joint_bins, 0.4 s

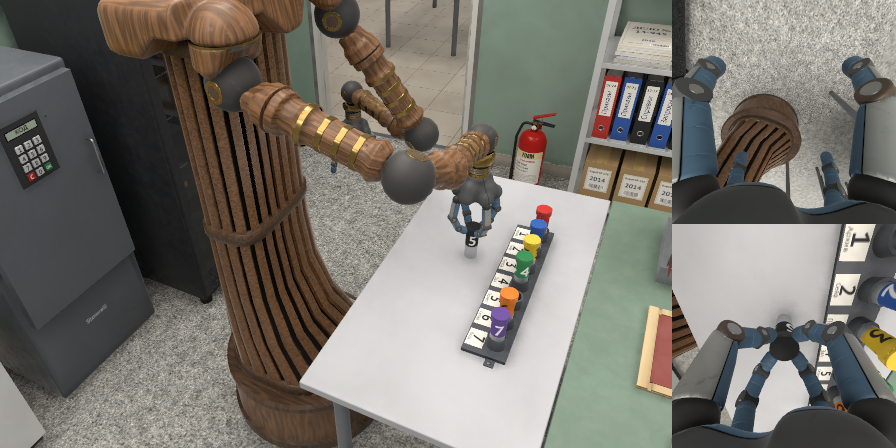R joints 10 77 -107 97 74 -75 136, 552 122 908, 0 1 -100, 71 -71 0, 36, tips 0 -27 177, 28 0 177, 0 28 178, -28 1 177. L joints 15 36 129 118 -27 -94 96, -48 551 750, 0 0 -100, 38 93 0, 195, tips 0 110 179, 110 0 179, 0 -110 179, -110 0 179. Torso joints 443. Base. Camera 880 -1167 1937, -41 68 -61, 88 47 -6

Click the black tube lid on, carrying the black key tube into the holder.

141 143 137 136 143 121 118 27 128 128 128 128 128 128 128 128 128 128 128 128 128 128 128 128 129 128 127 255 128 128 128 128 128 128 128 128 128 128 128 128 128 128 128 128
